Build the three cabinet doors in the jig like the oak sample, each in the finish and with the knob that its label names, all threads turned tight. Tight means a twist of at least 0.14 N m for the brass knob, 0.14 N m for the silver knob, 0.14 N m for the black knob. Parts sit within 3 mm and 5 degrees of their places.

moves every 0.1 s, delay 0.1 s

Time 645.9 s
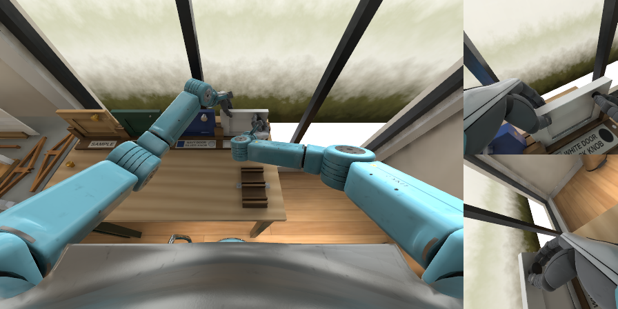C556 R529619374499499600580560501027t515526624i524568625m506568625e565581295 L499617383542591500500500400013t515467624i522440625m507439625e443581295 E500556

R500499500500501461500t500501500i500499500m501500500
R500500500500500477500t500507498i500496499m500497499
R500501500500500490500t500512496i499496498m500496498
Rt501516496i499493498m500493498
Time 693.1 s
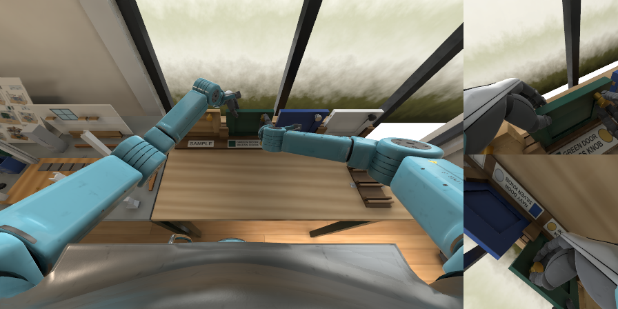C556 R536619375500500600493600500019t515530624i524563625m506564625e591573293 L505617384542591500500500400013t515467624i524439626m507439625e447578297 E500556

R500500500500499547500t503514496
R500500501500499550500
R500500501500500549500
R500500500501500543500
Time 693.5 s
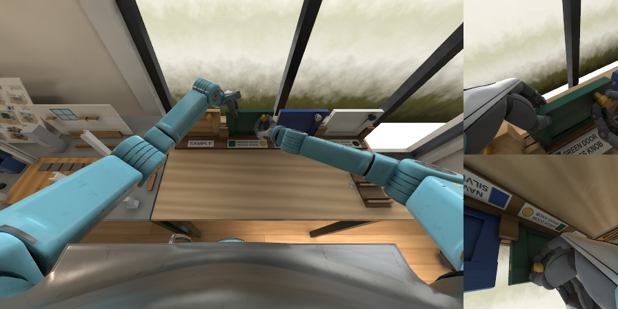C556 R536619375500500600432573500019t515530624i524563625m506564625e601579282 L505617384542591500500500400013t515467624i524439626m507439625e447578297 E500556

R500500500501500535500t502510497m500495498
R501500500501500520500t500503499i500498499m500498499
R501500500501500503500t500499500i500501500m500501500
R500499500500500484500t500498500i500501500m500501500
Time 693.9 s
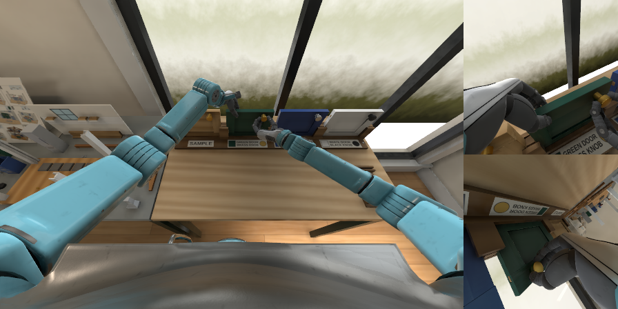C556 R536619374500500600408540500020t515530624i524564625m506565625e600590271 L505617384542591500500500400013t515467625i524439626m507439625e447578297 E500556

R499499501500500469500t500498500i500502500m500502500
R500500501500500455500t500498500i500502500m500502500
R501501500500500446500t500498500m500502500e490465539
R500500500499500443500m500501500
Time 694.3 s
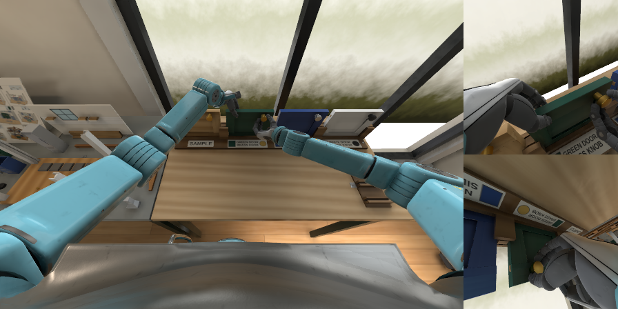C556 R536619375500499600439579501025t515527624i524567625m506567625e601580281 L505617384542591500500500400013t515467624i524439626m507439625e447578297 E500556

R499501499499500442500
R499500500499500442500t500499500i500501500
R499500500499501442500t500499500
R498500500500501442500i500501500m501501500
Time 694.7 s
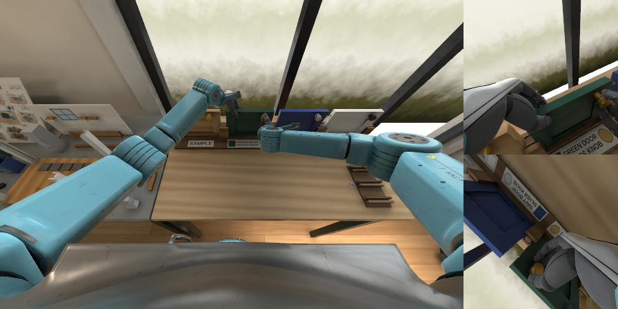C556 R536619375499500600518598501026t515526624i524567625m506568625e589571295 L505617384542591500500500400013t515467624i524440626m507439625e447578297 E500556

R498501500500500442500i500501500
R498501500500500442500
R498501500500501444500t500502500i500497500m500498500
R498500499500501451500t500499500i500492500m500492500
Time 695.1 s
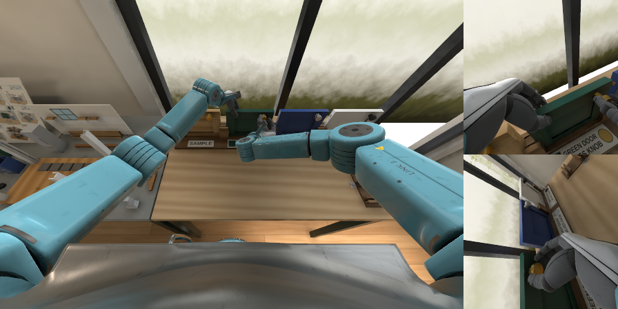C556 R536619375499500600586551501028t515525624i524568625m507569625e568570301 L505617384542591500500500400013t515467624i524440626m507439625e447578297 E500556

R499500499500501460500t500501500i499500500m499500500e471515491
R500501500500500476500t500507499i499498499m500498499
R500501500500500490500t501514497i499497498m500497498
Rt501517496i499493498m500493498
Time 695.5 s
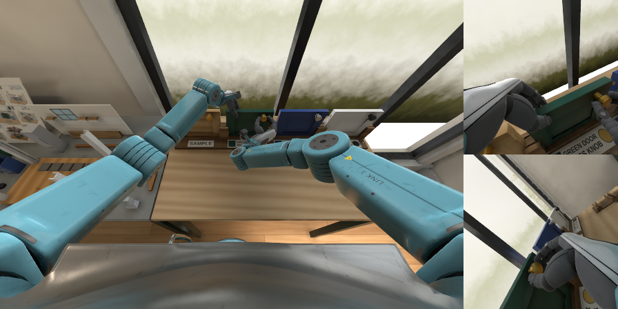C556 R535619375499500600600505501023t515528624i523565625m506566625e556576299 L505617384542591500500500400013t515467625i524439626m507439625e447578297 E500556

R501501500500500502500
R501501500500500515500
R501501500500500531500
R501501500499500546500
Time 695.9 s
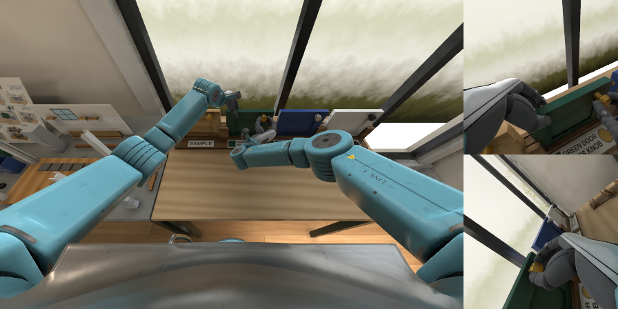C556 R535619375499500600598518500019t515530624i523563625m506564625e557575299 L505617384542591500500500400013t515467625i524440626m507439625e447578297 E500556

R501501501499500555500
R501501501500500559500
R501501500500500560500
R501501500500500560500
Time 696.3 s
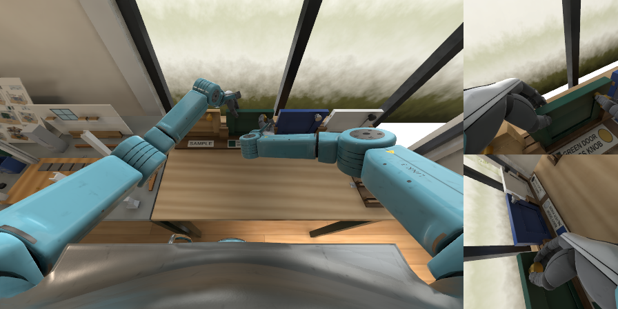C556 R536619375500500600557582500019t515529624i523563625m506564625e574572299 L505617384542591500500500400013t515467625i525440626m507439625e447578297 E500556

R501501500500500559500
R501500500500500559500
R500500500500499560500
R500500500500499560500
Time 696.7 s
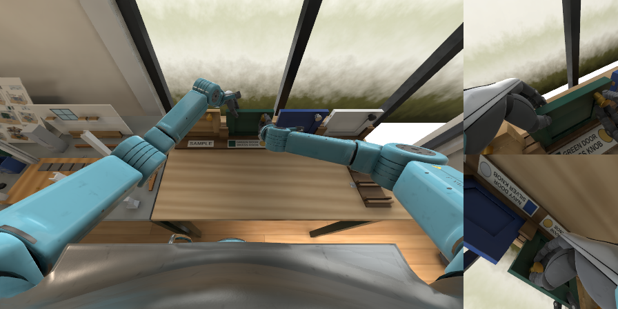C556 R536619375501499600476597501019t515530624i523563625m506564625e593575291 L505617384542591500500500400013t515467625i525439626m507439625e447578297 E500556

R500500500500499559500
R500500500500499552500
R501500500500499541500t502510497i500496499m500496498
R501500500501500523500t500503499i500499499m500498499
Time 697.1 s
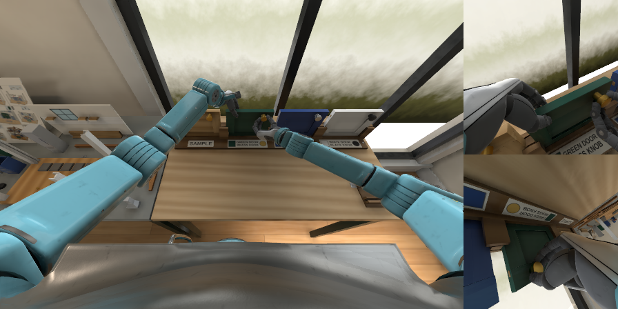C556 R536619375500500600414551500019t515530624i523564625m506565625e601585276 L505617384542591500500500400013t515467624i525439626m507439625e447578297 E500556

R501500500501500505500t500499500i500501500m500501500
R500500500500500485500t500498500
R500499501500500469500t500498500i500501500m500501500
R500500500500500455500t500498500i500501500m500502500e502466534
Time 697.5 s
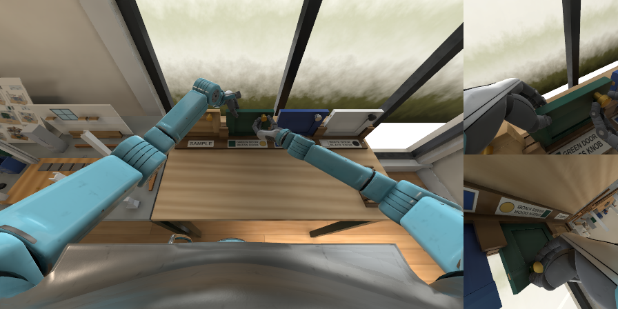C556 R536619375500499600415553500022t515528624i523565625m506566625e600588273 L505617384542591500500500400013t515467625i525439626m507439625e447578297 E500556

R500500500500500446500i500501500
R500500500500500443500
R500500500500500442500t500498500i500501500
R499501500499501442500i500501500
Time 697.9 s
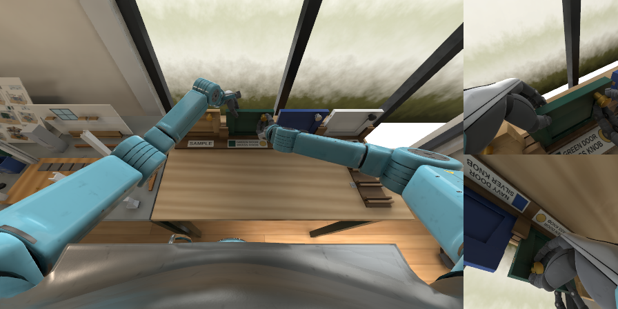C556 R536619375499499600476597501025t515527624i524566625m506568625e597575288 L505617384542591500500500400013t515467625i525440626m507439625e447578297 E500556

R499500500499501442500i500502500
R498500500500501442500m500501500
R498500500500501442500t500499501
R498500500500501442500 Lt504471488
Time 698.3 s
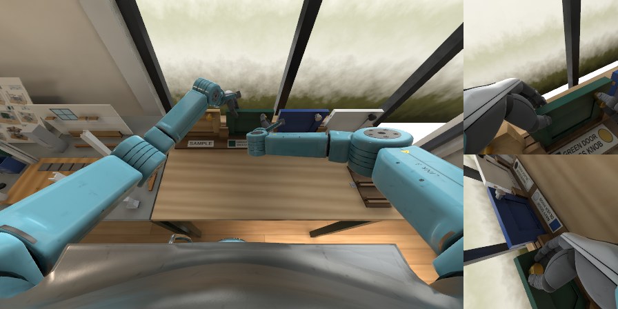C556 R536619374499500600557582501028t515525624i524568625m506568625e579571298 L505617384542591500500500400013t515467625i525440626m507439625e447578297 E500556

R498501500500500444500t500502500i500499500m500498500
R498501500500500451500t500508500i500493500m500492500
R499500500500501460500t500506500i500490501m500490501
R500500500500501476500t501500500m500496500
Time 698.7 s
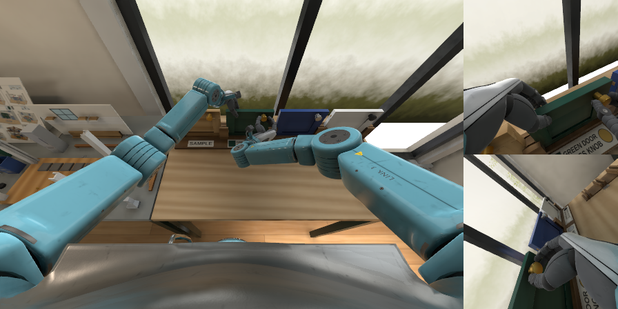C556 R535619375499500600598520501022t515528625i524565625m506565625e560574300 L505617384542591500500500400013t515467625i525439626m507439625e447578297 E500556

R500501500500500491500t500502499i500501500
R500501500500500498500t500509498i499500499m500498498
R499501500500500501500t501516496i499498498m500495498
R500501500500500511500t501516496i499495498m500494498e510501500
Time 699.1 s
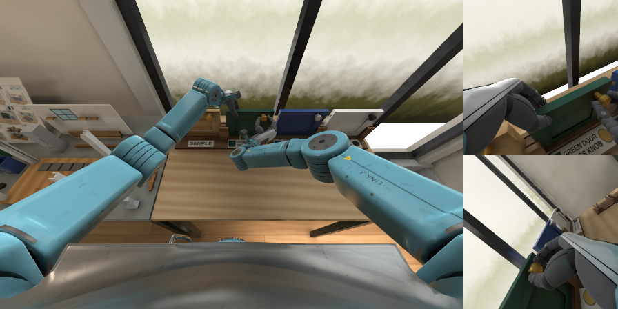C556 R535618374500500600600505500020t516528625i524563626m506563625e555576299 L505617384542591500500500400013t515467625i525440626m507439625e447578297 E500556

R501501500500500525500t500516496i499494498m500493497 L500502500
R501500500500500537500i499493498m499492497
R501500500500500544500t501517495m499491497
R501500501500500546500
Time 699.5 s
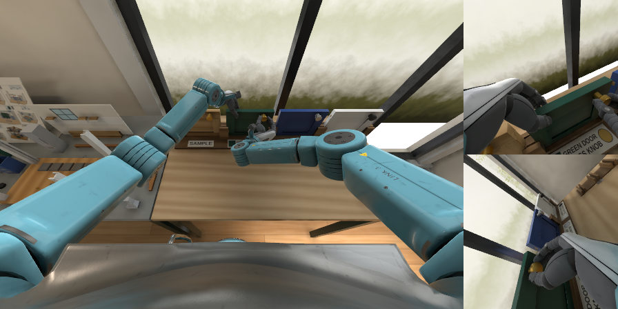C556 R536618374500500600590543500019t515529624i524563625m506563625e562574299 L505617384542591500500500400013t515467625i525440626m507439625e447578297 E500556

R501501501500500547500
R501501500500499547500
R501500500500499546500
R501500500500500540500
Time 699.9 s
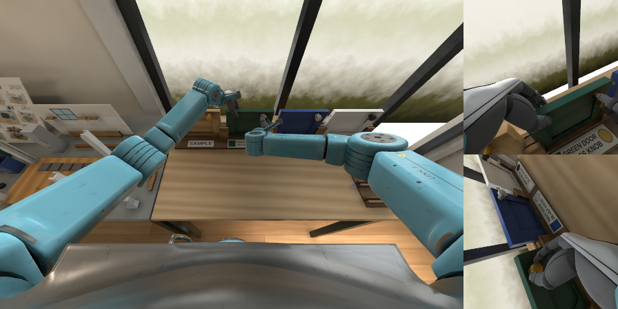C556 R536618374500500600543590500018t515529624i524563625m506563626e579573297 L505617384542591500500500400013t516467625i525440626m507439625e447578297 E500556

R500500500500500533500
R500500500500500519500
R500500501500499507500
R500500501
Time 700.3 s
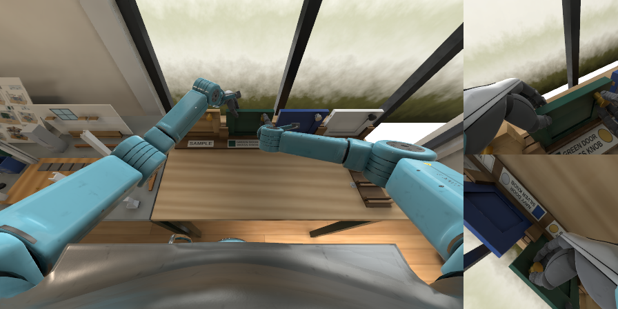C556 R536618374500500600505600500018t515530624i524563625m506564626e589575293 L505616384542591500500500400013t515467625i525440626m507439625e447578297 E500556

hold
hold
R500500500500500513500
R500500501500500528500
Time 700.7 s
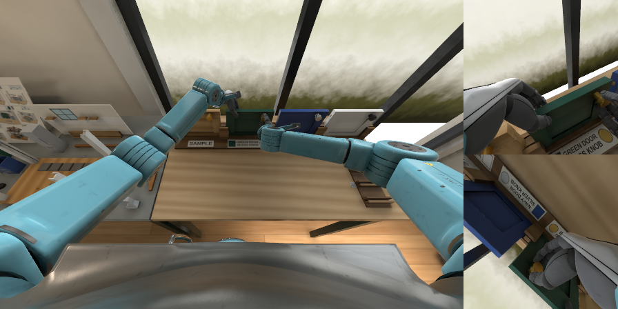C556 R536618374499500600503600500018t515530624i524563625m506564626e590575292 L505617384542591500500500400013t516467625i525439626m507439625e447578297 E500556

R501501500500500540500
R501501500500500547500
R500500500500500550500
R501500500500500549500
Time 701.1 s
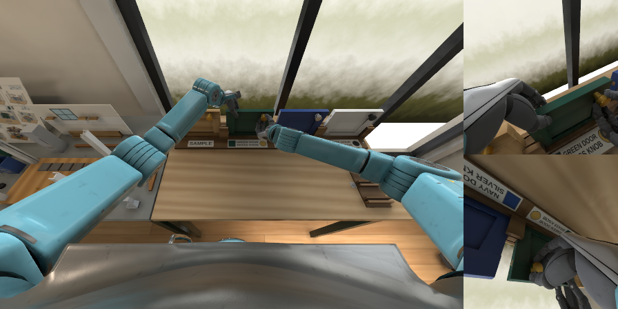C556 R536619375500500600446584500018t515530624i524563625m506564626e599578284 L505617384542591500500500400013t516467625i525439626m507439625e447578297 E500556

R501500500500500543500
R501500500501500535500t501512497i499495498m500493497
R501500500501500520500t500504499i500498499m500497499
R501501500501500503500t500499500i500501500m500501500
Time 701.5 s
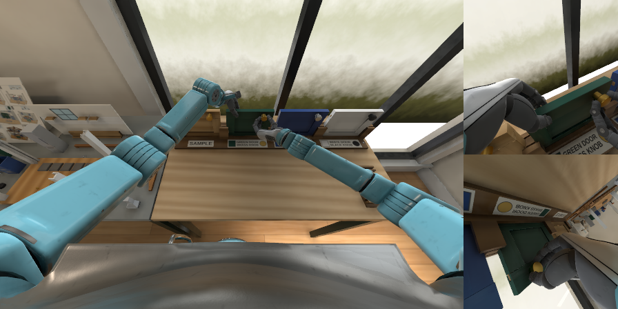C556 R536619374500500600409541500019t515530624i524563625m506564626e600589272 L505616384542591500500500400013t516467625i525439626m507439625e447578297 E500556

R500500501500500484500t500498500i500501500m500501500
R499500501500500469500t500498500i500501500m500501500
R499500501500500455500t500498500i500502500m500502500
R500500500500500446500t500496500i500504500m500504500e490469536
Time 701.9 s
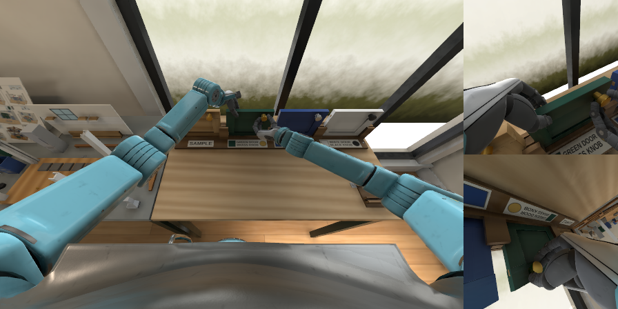C556 R536619375500499600424565500023t515528624i524565625m506566626e601585276 L505617384542591500500500400013t516467625i525439626m507439625e447578297 E500556

R500500500500500443500i500503500
R500501499499501442500t500498500
R499500500499501442500
R498500500499500442500m500500499
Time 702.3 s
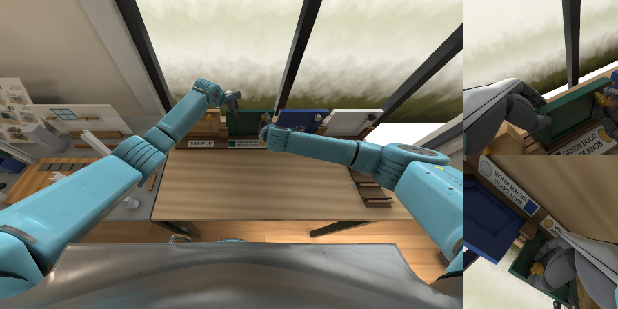C556 R536619375499499600497600501029t515524624i524568625m506569626e594575290 L505617384542591500500500400013t516467625i525440626m507439625e447578297 E500556

R498500500500500442500
R499500500500501442500
R499501500500501442500
R498501500500500443500t500503500i500497500m500497500
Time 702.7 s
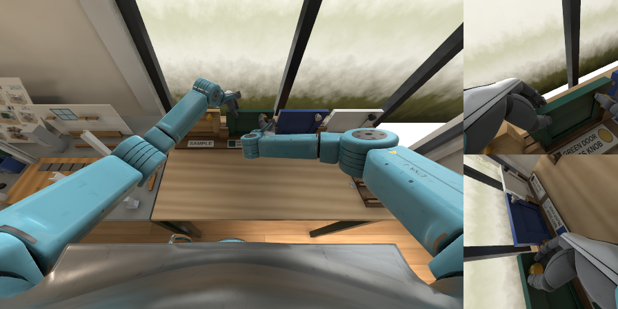C556 R536619375499500600573569501029t515524624i524568625m506569625e575572299 L505617384542591500500500400013t516467625i525440626m507439625e447578297 E500556

R498500500500500450500t500509500i500492500m500492500
R498500500500501460500t500502500i500499500m501500500
R499501500500501477500t500506498i499498499m500498499
R500501500500500491500t501511497i499497499m500497498
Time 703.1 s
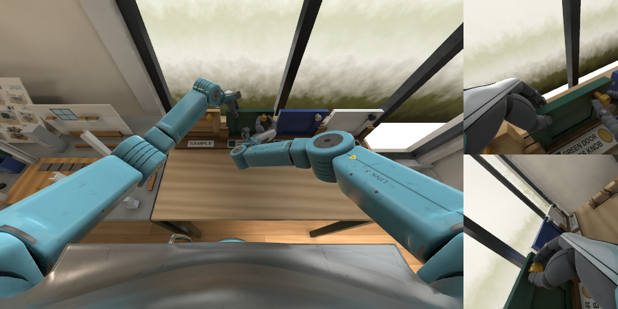C556 R535619375500500600600509500022t515528625i524565626m506566625e557575299 L505617384542591500500500400013t516467625i525439626m507439625e447578297 E500556

R501501500500500497500t501515495i499494498m500494497
R501501500500500501500m500495498
R500501500500500515500t501515496i499493498m500494498
R501501500500500531500
